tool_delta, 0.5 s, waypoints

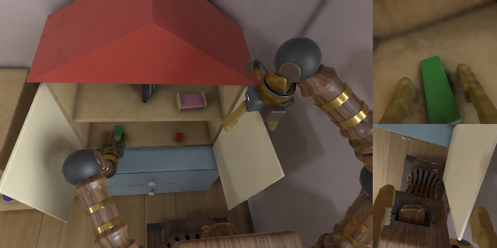R 217 457 285, 0 100 0, 100 0 9, 100. L -186 962 487, 1 42 91, 100 0 -1, 58. Camera 1500, 11 85 51, 99 -13 0

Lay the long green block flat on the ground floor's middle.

R500501500 L500500500500501499443
